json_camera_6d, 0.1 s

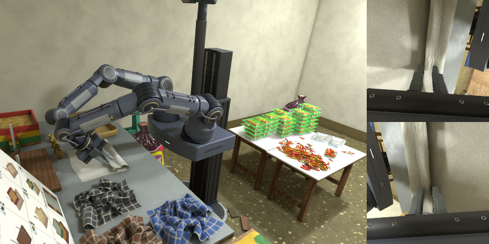R -389 106 1165, 50 57 65, -66 74 -14, 16. L -310 157 1062, 50 58 65, 66 -73 14, 16. Base. Camera 1390, 7 -92 -39
{"right": {"position": [-0.389, 0.106, 1.165], "rotation": [0.558, 0.356, -0.749, -0.661, 0.737, -0.142], "gripper": 0.016}, "left": {"position": [-0.310, 0.157, 1.062], "rotation": [-0.557, -0.359, 0.749, 0.664, -0.734, 0.142], "gripper": 0.016}, "base": [0.000, 0.000, 0.000]}

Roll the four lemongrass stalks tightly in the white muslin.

{"right": {"position": [-0.393, 0.105, 1.161], "rotation": [0.558, 0.360, -0.747, -0.680, 0.715, -0.163], "gripper": 0.016}, "left": {"position": [-0.315, 0.155, 1.059], "rotation": [-0.557, -0.363, 0.747, 0.683, -0.713, 0.163], "gripper": 0.016}, "base": [0.000, 0.000, 0.000]}
